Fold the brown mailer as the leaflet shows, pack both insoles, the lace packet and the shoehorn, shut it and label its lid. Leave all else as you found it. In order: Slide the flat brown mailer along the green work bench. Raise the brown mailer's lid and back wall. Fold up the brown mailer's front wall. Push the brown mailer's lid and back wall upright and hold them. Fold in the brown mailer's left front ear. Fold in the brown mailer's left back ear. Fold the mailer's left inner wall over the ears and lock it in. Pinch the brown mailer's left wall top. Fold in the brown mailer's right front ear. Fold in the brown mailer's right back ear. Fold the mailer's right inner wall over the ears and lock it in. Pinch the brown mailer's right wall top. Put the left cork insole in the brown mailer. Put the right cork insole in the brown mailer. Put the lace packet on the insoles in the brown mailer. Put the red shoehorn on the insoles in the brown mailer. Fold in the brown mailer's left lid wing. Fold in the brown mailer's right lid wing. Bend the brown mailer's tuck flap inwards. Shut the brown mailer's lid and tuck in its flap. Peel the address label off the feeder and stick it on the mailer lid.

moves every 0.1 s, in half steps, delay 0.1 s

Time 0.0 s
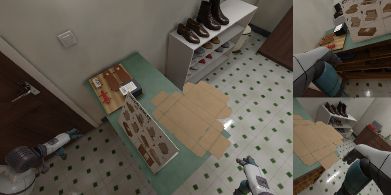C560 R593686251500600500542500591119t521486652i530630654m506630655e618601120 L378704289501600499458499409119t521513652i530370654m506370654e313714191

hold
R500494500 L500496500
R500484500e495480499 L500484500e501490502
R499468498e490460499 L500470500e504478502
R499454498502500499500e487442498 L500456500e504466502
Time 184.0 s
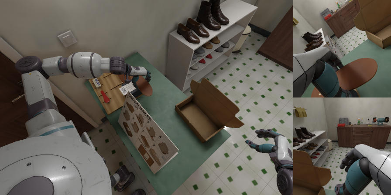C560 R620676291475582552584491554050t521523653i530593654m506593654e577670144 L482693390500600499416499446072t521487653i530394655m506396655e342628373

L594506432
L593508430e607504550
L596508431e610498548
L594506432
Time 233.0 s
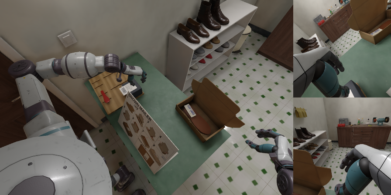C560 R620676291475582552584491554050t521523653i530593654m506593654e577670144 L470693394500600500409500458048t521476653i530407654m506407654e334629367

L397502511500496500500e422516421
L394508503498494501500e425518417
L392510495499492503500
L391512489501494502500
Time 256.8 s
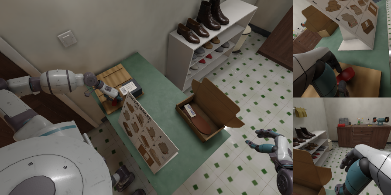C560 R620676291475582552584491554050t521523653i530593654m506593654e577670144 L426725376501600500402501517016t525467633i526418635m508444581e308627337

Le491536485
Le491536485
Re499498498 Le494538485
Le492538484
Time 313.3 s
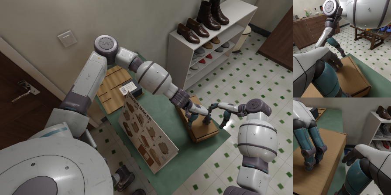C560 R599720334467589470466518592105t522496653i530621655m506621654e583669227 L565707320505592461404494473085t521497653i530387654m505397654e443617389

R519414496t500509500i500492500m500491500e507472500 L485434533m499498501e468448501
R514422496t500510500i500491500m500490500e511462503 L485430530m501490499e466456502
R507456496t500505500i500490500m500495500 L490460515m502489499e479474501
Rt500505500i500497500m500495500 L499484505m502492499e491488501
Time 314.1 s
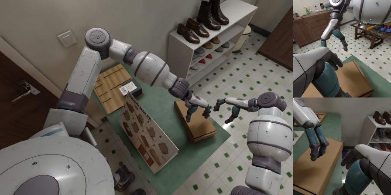C560 R603704334467589470466518592075t522511653i530606655m506606655e585661226 L562695326502592460404490473090t521497653i530387654m506387655e436607389

Rt500507500i500496500m500497500
R497500499t501500500i500501500m500499500 L500500500
Rt500499500i500500499
R499500498
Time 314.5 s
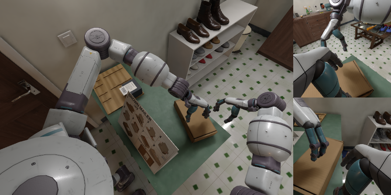C560 R602703333467589470466518592072t522513653i530606655m506605655e585661226 L562695326502592460404490473090t521497653i530387654m506387655e436607389

Ri500499500
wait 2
Lt500501500i500498500m500503499
Lt500505501i497494501m500521493
Lt500511500i495490500m501543475
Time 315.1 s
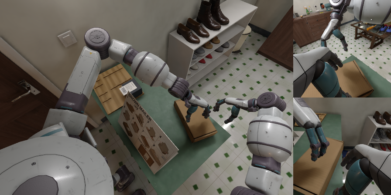C560 R602703333467589470466518592074t521511653i530605655m506605654e585661226 L562695326502592460404490473090t521497653i530386654m506387654e436607389

Lt500513499i493492500m502551450
Lt500511498i495491498m503534449
hold
Lm501502489
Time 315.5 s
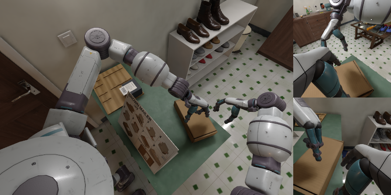C560 R602703333467589470466518592074t521511653i530605655m506605654e585661226 L562695326502592460404490473083t521512652i523374654m508444605e436607389

Lm500500497
Rt500501500m500499500e497492502 L498500501t500495501i500501500e502492499
R498498501502500499500t500502500i500499500 L480498521493492504500i499504501e471492506
R494494501502500496500t500501500i500500499 L453494549484482508500t500493502i500503501m500500499e435504513
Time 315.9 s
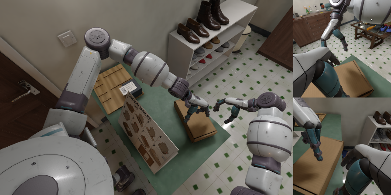C560 R602703333467589470466518592074t521511653i530605655m506605655e585660226 L561695326502592460404490473084t521513652i522371653m509446593e436607389

R488500500504500495500i500500499 L428496571478476511500t500497501i500503501e402516519
R488488503506500494500t500506500i500496500m500497500 L424486576477474512500t500496500i500507501e397514515
R488496500506500494500t500502500i500497501m500498500 L423492574476474514500t500493500i500507501e401516510
R493498497506500494500t500504500i500496501 L426494575476474514500t500491500i500505500e401516506
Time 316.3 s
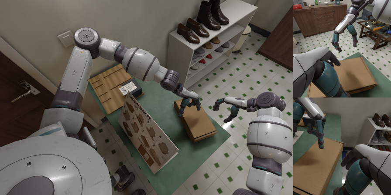C560 R601702334470591472466517593070t521513653i530604654m506604655e586660224 L550693338503586449410481461074t521506654i522377655m509445593e420608392

R496494500506500494500t500499500i500499500 L429492575477474512500t500490500i500506500
R491496501504500495500t500501500i500499500m500499500 L426494575476474514500t500492500i500508500
R489492502504500495500t500508499i500495499m500496499 L423492574476474514500t500491500i500510500e410518493
R491494501506500494500t500501500i500498500m500498500 L423492574476474514500t500492500i500510500
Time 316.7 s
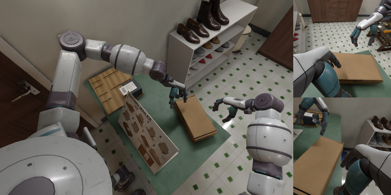C560 R599701334474593476467515593066t522515653i530601655m506602655e586661220 L535692352507577436421466450058t522494654i522387655m509445592e399612392

R490496499506500494500t500501500i500498500m500496500 L424492571478474513500t500491500i500510500
R492494498506500494500t500504500i500497500m500498500 L425492570478474513500t500502500i500500499
R491494501506500494500t500499500i500499500m499500500 L423494570478474513500t500494499i500507499m500500499e421520482
R491494501504500495500t500501500i500498500m500498500 L420496569475474513500t500501500i500502500m500500501e427516479
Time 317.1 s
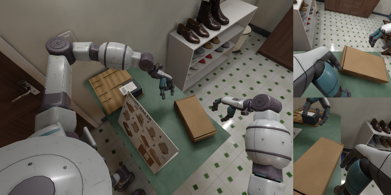C560 R598700334478595479467513594058t522520653i530597654m506598654e587662217 L520690366514566426435450443044t522486654i522398655m509445592e381617390

R491494501504500495500t500502500i500498500m500499500 L417498564475474513500t500497499i500505500m500500501e426518477
R491494501506500494500t500510499i500494499m500497499 L414502559478474513500t500496500i500506500e425522475
R491494501506500494500t500501500i500499500m500499500 L410504552478476513500t500491500i500509500e423526472
R491494501507500496500t500500501i500499500m500496500 L408506548478476513500t500489500i501510500e427524471
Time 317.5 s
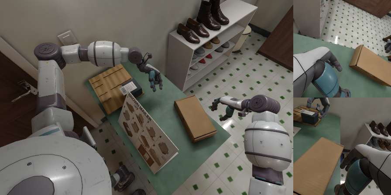C560 R596699334482597483468511594051t522524653i530593654m506597654e588662214 L504689378523555420451436442039t522483653i522403654m509446593e365621385

R491496501504500495500t500499501i500499501m500496501 L406510545478474513500t500489500i501505500
R491494501504500495500t500502500i500499500m500500501 L404510541477474512500t499491500i500504500
R490494499506500494500t501511498i500493499m500498499 L399512537477476512500t500498500i500504500
R490496499506500494500t500502500i500498500m500498500 L397514534475476513500t500497500
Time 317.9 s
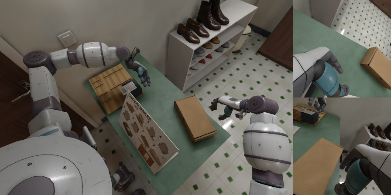C560 R594698335485598486468509594048t522524654i530592655m506593655e588662212 L485690387534544417467423445022t521471653i523411654m509446593e350626378

R491494501506500494500m500499500 L396514532476476514500i500504500
R491496501504500495500t500504500i500498500m500497500 L396514532478474513500t501493499i501506499m500500498
R491496501504500495500t500501500i500499500m500498500 L396516532478476513500t500500499i500499500m500500499e440530450
R491494501506498494500i500498500m500495500 L395516530478476513500t500499500i500501500m500500501e445530451
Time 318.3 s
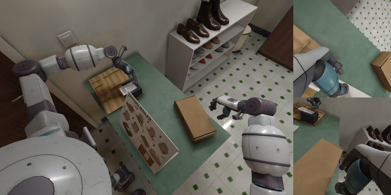C560 R593697335489599490469506595041t522528653i530589654m506592654e588663209 L465692394546534418483413454015t522467653i523417654m509446593e335632368

R491494501506500494500t500501500m500499500 L396516529477476512500t500498500i500502500m500500501e451530453
R491494501506500494500t500507499i500496500m500499500 L395516528477476512500t500502501i500498501
R491496501504500495500t500501500i500499500m500498500 L404522523478476513500t500499500i500500501
R491494501506498494500t500501500i500499500m500499500 L418526514479478512500t500498500i500501500
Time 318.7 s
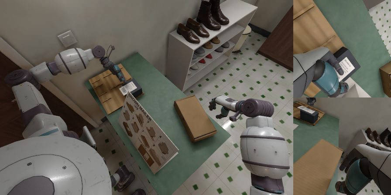C560 R591696335493600494469504595035t522532653i529586654m506588654e588663206 L444694400558525423497405467014t522466653i523418654m509446593e324638358

R491494501506500494500t500507499i500495499m500496499 L437536500481480511500t500489498i501510498m500500497
R491496501506500494500t499500500i500498500m500498500 L455548487483482510500t500499500i500502500m499500500e476508472
R491496501504500495500t499500500i500498500m500496500e502498487 L471556478485484509500t500503500m500500501e484510477
R492496498504500495500t500500501m500500501 L479560473486486508500t499505501
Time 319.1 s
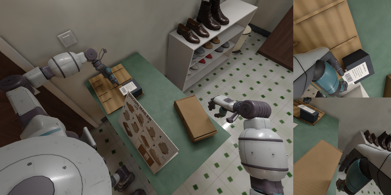C560 R589695336497600498468502595027t522537652i529582654m506585654e589664204 L431701401568520429509402481006t522460652i524422654m508446591e318640351

R496492500t500497500i500501500 L488544479491490505500
R497500499502500499500t500499500i500501500m500500501 L493526488
R498500501t500506499i500496499m500497499
Rt500501500i500499500m500497499 L500498500500500500500
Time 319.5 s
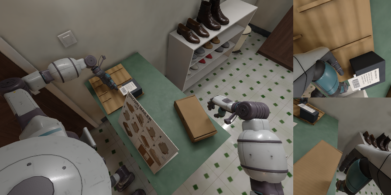C560 R588694335500600500469500595030t521534653i529583654m506585655e589663203 L428710397572518433514402489012t521465653i523419655m509446593e316640348

Rt500503500i500499500
Rt500497501i500501501 L500500500
hold
R501502502 L503502501
R503502501
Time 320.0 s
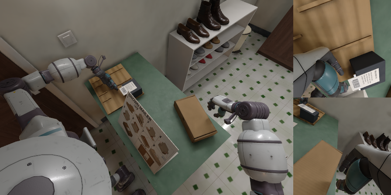C560 R588694335500600500468500595026t521535653i529582655m506582654e589663203 L428710397572518433513402489012t521465653i523419655m509446593e316640348

hold
hold
hold
L514502492
L530504484500498500500
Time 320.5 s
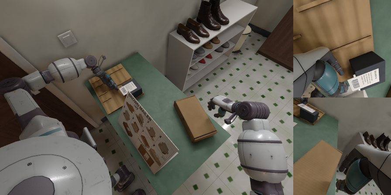C560 R589694336500600500468500595027t521535653i529582655m506582654e589663203 L428710397572518433514402489012t521465653i523419655m509446593e316640348

L539506479
L537506480500498500500t500497500i500502500e507504508
L527504484500498500500t500494500i500506500e506504506
L517502490
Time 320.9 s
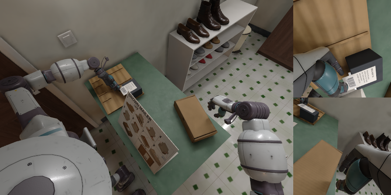C560 R589694336500600500468500595027t521535653i529582655m506582654e589663203 L435711393573518434514402489012t521465653i523419655m509446593e318640350

Lt500495500i500505500
Lt501497499i501504499
L500500500t501494498i501507498m500500497
Lt500498500i500503500m499500500
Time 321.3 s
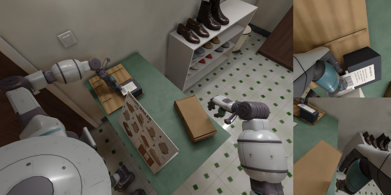C560 R589694336500600500468500595027t521535653i529582655m506582654e589663203 L437711392573518434514402489002t521458653i524426655m509446593e318640350

Lt499499501i500502501m500500501
Lt499499501i500502501
Lt500496500i501505500
Lt500495500i500505500
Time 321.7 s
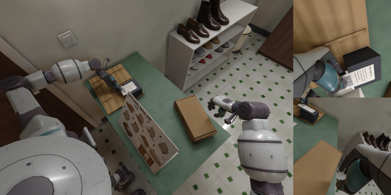C560 R589694336500600500468500595027t521535653i529582655m506582654e589663203 L437711392573518434514402489000t521456653i524430655m508446593e318640350

Lt500498499i500502499
Lt501495498i501504498m500500498
Lt501491497i501507497m500501496
Lt501489497i501509497
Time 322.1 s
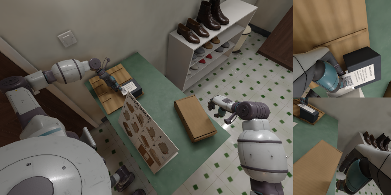C560 R589694335500600500468500595027t521535653i529582655m506582654e589663203 L437711392573518434514402489000t521454653i525435654m509445593e318640350

Lm500500496
Lt501489497i501508497m500500496
Lm500500496
Lm500500496
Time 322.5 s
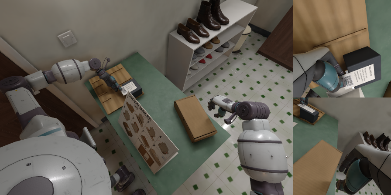C560 R589694335500600500468500595027t521535653i529582655m506582654e589663203 L437711392573518434514402489000t521453653i525437654m509446587e318640350

Lm500500496
hold
Lm500500496
hold
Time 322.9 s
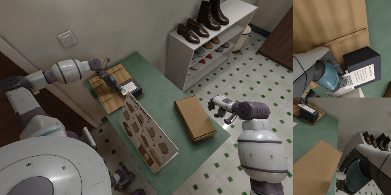C560 R589694335500600500468500595027t521535653i529582655m506582654e589663203 L437711392573518434514402489000t521453653i525437654m509446582e318640350

hold
L497480499m500498499
L499456498
L511436496e491504489
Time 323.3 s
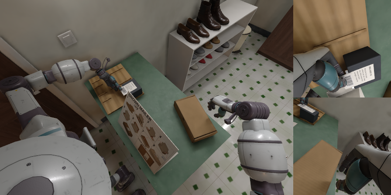C560 R589694336500600500468500595027t521535653i529582655m506582654e589663203 L437710392573517434514402489000t521452653i525436654m509445579e318640350

L529428494e501500502
L557430489498502501500e519494524
L576438487498502504500e535484542
L593458480495504508500e552476560
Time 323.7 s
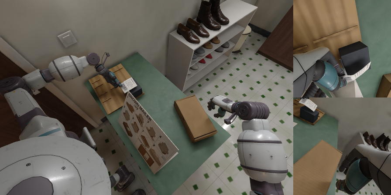C560 R588694335500600500468500595027t521535653i529582655m506582654e589663203 L442697391573518434514402489000t521452653i525436654m509444579e318640350

L601474474494506510500e565468570
L609484472494506513500e578468577
L609486472494506513500
L609484472494506513500
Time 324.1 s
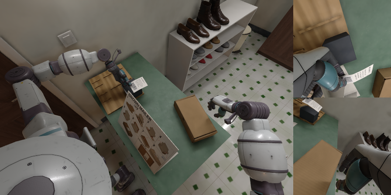C560 R589694336500600500468500595027t521535653i529582655m506582654e589663203 L462690386570521431521403491000t521452653i525436654m509444579e330634363

L607484473494506513500
L606486471496506512500
L605488470496506512500
L604490463496504512500e607464555
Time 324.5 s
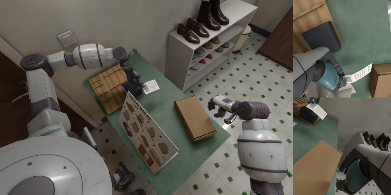C560 R589694336500600500468500595027t521535653i529582655m506582654e589663203 L483688380564524427530405494000t521452653i525436654m509444579e350627378

L604494459494504513500e609462546
L600496457496504512500e612466540
L598502453494506510500e614474534
L597504449494506510500
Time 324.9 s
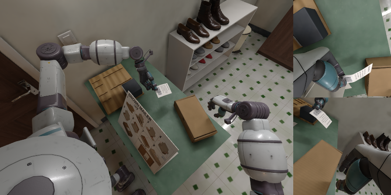C560 R589694336500600500468500595027t521535653i529582655m506582654e589663203 L504686372559527424538408497000t521452653i525436654m509444579e372620388

L595508445496504512500
L592510440496504512500
L592510440494504510500e614484511
L593510437494504510500
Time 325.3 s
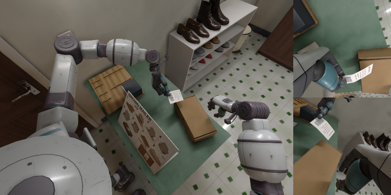C560 R589694336500600500468500595027t521535653i529582655m506582654e589663203 L523688361554529421545411498000t521452653i525436654m509444579e395617393

L594510439496504512500
L591512438496504512500e618496495
L592512440494506510500e621498488
L591512438494506510500e620500482
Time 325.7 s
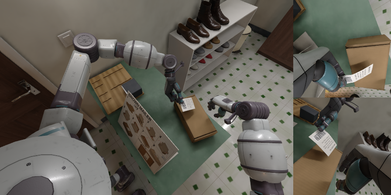C560 R589694336500600500468500595027t521535653i529582655m506582654e589663203 L542690349549530418552415500000t521452653i525436654m509444579e419615393

L586510441496504509500
L556506462499502505500
L521504485499500503500
hold
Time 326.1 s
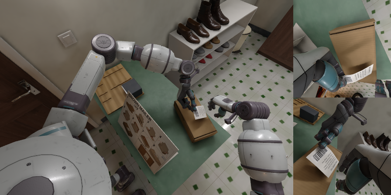C560 R589694335500600500468500595027t521535653i529582655m506582654e589663203 L558692338543531415558418500000t521452653i525436654m509444579e441616389

hold
hold
hold
R486508504 L497516499495496499500
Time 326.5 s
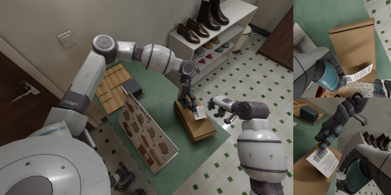C560 R588694336500600500468500595027t521535653i529582655m506582654e589663203 L557692338544531415558418500000t521452653i525436654m509444579e441616389

R468516510 L493530500491494496500
R457522514 L487542501488494496500
R460522515 L487538501488494496500
R465522512 L488534500489494497500
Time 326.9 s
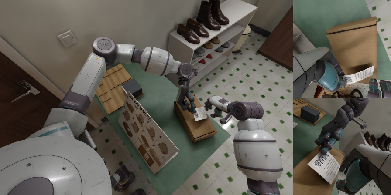C560 R584697337500600500468500595027t521535653i529582655m506582654e588665204 L557697338547526415556418506000t521452653i525436654m509444579e438621390

R470526509 L492528498491494496500
R477528504500498500500 L495520499493496497500e484536505
R480534502 L496514500495498499500e488534503
R487536501 L497508502e494522501
